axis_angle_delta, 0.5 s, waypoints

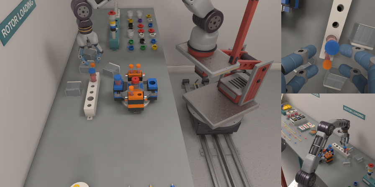R 955 -49 182, -1 0 -100, 99 -15 -1, 34, tips 18 -25 146, 18 25 147, -18 25 146, -18 -25 147. Base. Camera 1157 858 785, -34 -65 -68, -89 46 0

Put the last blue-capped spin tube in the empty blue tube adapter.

position: 0.8 -0.4 -2.9; rotation: -0.07 -0.47 -0.88 1.0; gripper: 3.4; thumb: 0.0 0.0 0.0; index: 0.0 -0.1 0.0; middle: 0.0 0.0 0.0; ring: 0.0 0.1 0.0
base: 0.0 0.0 0.0
